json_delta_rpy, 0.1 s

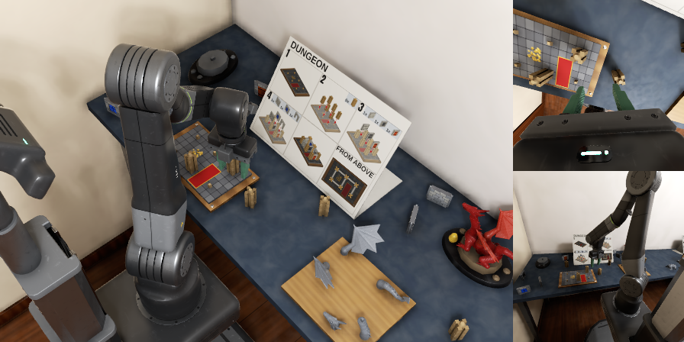R 359 124 118, 0 1 -100, 37 -93 -1, 52. Base. Camera -191 -606 1271, 40 47 -79, 75 -66 -1

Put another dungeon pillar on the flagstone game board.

{"arm": {"position": {"x": 3.6, "y": -13.4, "z": -8.8}, "rotation": {"roll": 0.2, "pitch": -0.1, "yaw": 2.6}}}
